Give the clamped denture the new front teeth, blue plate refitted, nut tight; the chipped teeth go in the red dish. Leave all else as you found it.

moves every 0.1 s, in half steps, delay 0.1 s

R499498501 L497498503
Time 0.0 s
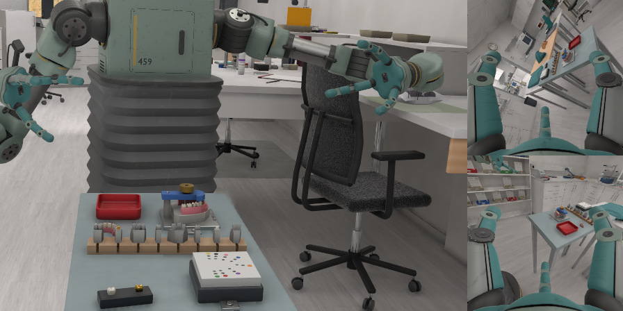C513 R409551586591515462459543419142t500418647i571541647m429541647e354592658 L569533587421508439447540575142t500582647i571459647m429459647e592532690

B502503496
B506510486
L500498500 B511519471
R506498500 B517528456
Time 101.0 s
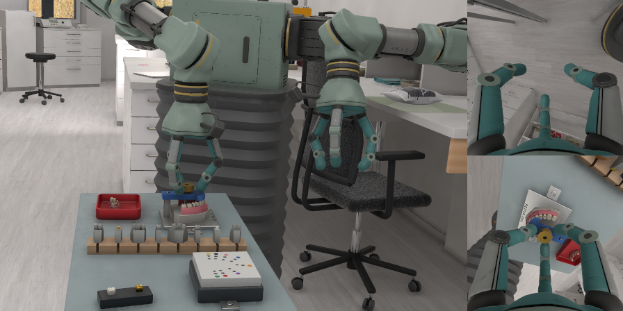C513 R484575525500600500407500463033t500476647i522512647m479512647e437493573 L552563530500594467435525572070t500543647i537479647m463478647e618511574

R500498503501364501500
R500498503500362500500
R498498504500362500500t500505500i496498500m504498500
R496498504500362500500i496497500
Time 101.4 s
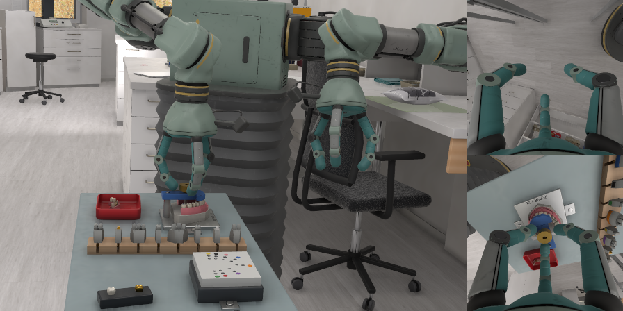C513 R484576525500600500456500410033t500476647i522512647m479512647e437493573 L552563530500594467435525572070t500543647i537479647m463478647e618511574

R497498503500370500500t500505500i496497500m505498500
R498498504500408500500t500505500i495497500m505497500
R498498504500462500500t500501500i495498500m505497500
R497496503500532500500i495498500m501500500
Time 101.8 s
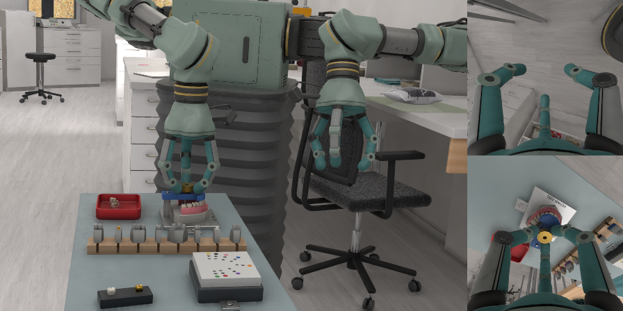C513 R484576525500600500523500403023t500481647i517509647m483510647e436493573 L552563530500594467435525572070t500543647i537479647m463478647e618511574

R499498501500590500500t500504498i497498498m504498498
R500498503500624500500t500510496i491495495m510494495
R498498504500636500500t500512495i487494493m513491493
R497496503499638499500t500512495i486495493m514490492e507498499
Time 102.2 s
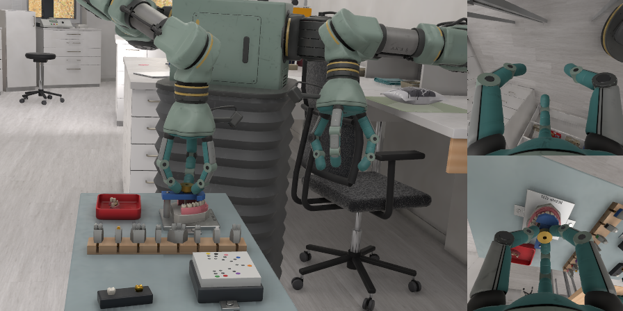C513 R484576525500600500473500404020t500482647i516507646m484510647e437494573 L552563530500594467435525572070t500543647i537479647m463478647e618511574

R497496503499638499500t500513494i485494492m515489491
R497496503499638499500t500514494i483493491m516487490
R497496503500638500500
R497496503500638500500t500513494i483494491
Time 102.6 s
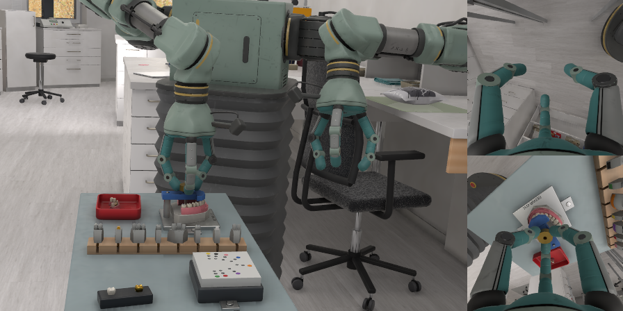C513 R484576525500600500410500456019t500483647i515507646m485510647e437493573 L552563530500594467435525572070t500543647i537479647m463478647e618511574

R498496504500638500500
R498496504497638500500
R498496504497638500500
R498496504500638500500
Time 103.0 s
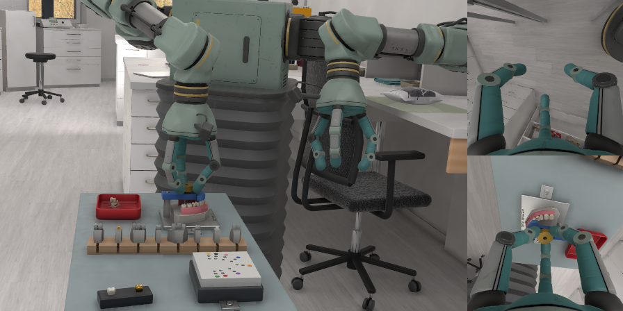C513 R484576525500600500407500537019t500483647i515507646m485510647e437492573 L552563530500594467435525572070t500543647i537479647m463478647e618511574

R498496504500638500500
R498496504500638500500
R498496504499638499500i482495491m515486490e510496499
R500496503499638499500
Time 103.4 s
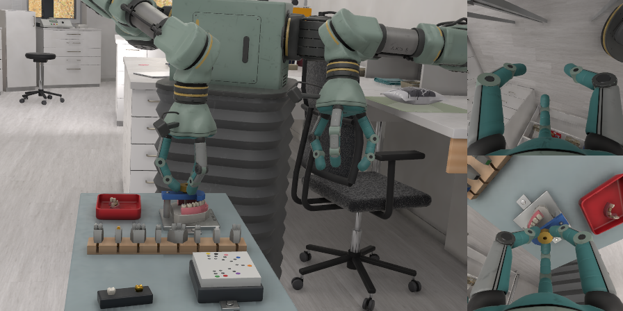C513 R484576525500600500465500594019t500483647i515507646m485510647e438492573 L552563530500594467435525572070t500543647i537479647m463478647e618511574

R500496503500638500500
R501496504500638500500
R500496503500638500500
R500496503499638499500
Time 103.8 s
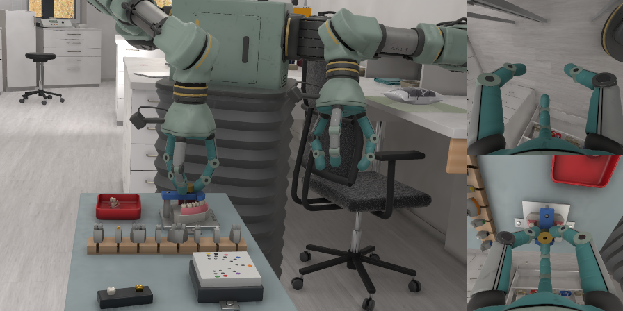C513 R484576525500600500547500589019t500483647i515508646m484509647e439490573 L552563530500594467435525572070t500543647i537479647m463478647e618511574

R500496503499638499500
R500496503500638500500
R501496501500638500500
R500496500500638500500
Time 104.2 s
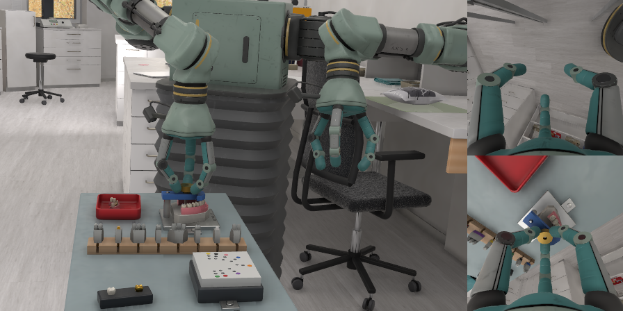C513 R484576525500600500599500514019t500483647i515508646m484509647e439490573 L552563530500594467435525572070t500543647i537479647m463478647e618511574

R500496500497638500500t500510496i487496494m512490493
R499494501497638500500t500503499i495499498m504496498
R499496501499630499500t500499500i501500500m499500500
R499496501500592500500t500498500i502501500m498501500
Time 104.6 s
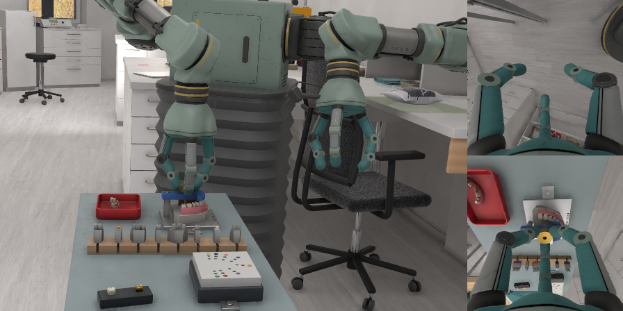C513 R484576525500600500583500445020t500482647i515508646m484509647e440488574 L552563530500594467435525572070t500543647i537479647m463478647e618511574

Rt500497500i502502500m497502500
R497496503500514500500t500497500i503503500m496502500
Rt500496500i504504500m496502500
Ri503503500
